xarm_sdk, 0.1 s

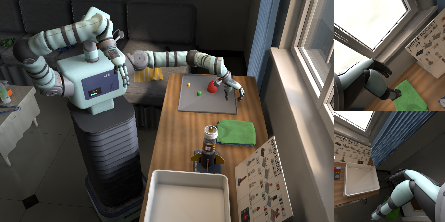R 404 -10 644, 0 0 -100, 100 0 0, 81, tips 13 -10 103, 18 89 104, 3 90 105. L 510 514 387, 0 0 -100, -61 -79 0, 43, tips 13 -11 104, 18 -67 105, 4 -68 105. Base. Camera 1295 -353 1242, -66 40 -63, 54 84 -2
right.set_servo_cartesian([404.2, -10.1, 644.0, -180.0, 0.1, 90.0])
right.set_gripper_position(850)
right.move_thumb(12.6, -10.4, 103.3)
right.move_index(17.8, 89.0, 104.3)
right.move_middle(3.4, 89.6, 105.3)
left.set_servo_cartesian([509.7, 514.3, 387.4, -180.0, -0.1, -37.4])
left.set_gripper_position(457)
left.move_thumb(12.5, -11.4, 104.5)
left.move_index(17.7, -67.1, 105.1)
left.move_middle(3.6, -67.5, 105.3)
base.move(0.0, 0.0, 0.0)

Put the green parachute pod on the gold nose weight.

right.set_servo_cartesian([404.4, -10.1, 644.1, -180.0, 0.1, 90.0])
left.set_servo_cartesian([473.2, 559.1, 397.3, -180.0, 0.4, -24.4])
left.set_gripper_position(454)
left.move_thumb(12.6, -11.2, 104.5)
left.move_index(17.7, -67.3, 105.1)
